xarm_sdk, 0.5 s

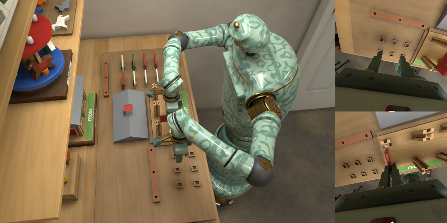R 445 132 175, 0 0 -100, -1 -100 0, 7. L 442 338 205, 1 0 -100, -1 -100 0, 46. Base. Camera 540 874 1193, -7 -60 -80, -99 11 0
right.set_servo_cartesian([445.0, 132.1, 175.2, 179.7, -0.1, -0.3])
right.set_gripper_position(52)
left.set_servo_cartesian([441.6, 338.4, 204.6, -179.8, -0.4, -0.4])
left.set_gripper_position(359)
base.move(0.0, 0.0, 0.0)

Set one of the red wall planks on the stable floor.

right.set_servo_cartesian([445.3, 132.6, 165.8, 179.8, -0.2, -0.3])
right.set_gripper_position(0)
left.set_servo_cartesian([441.6, 338.3, 204.7, -179.8, -0.4, -0.3])
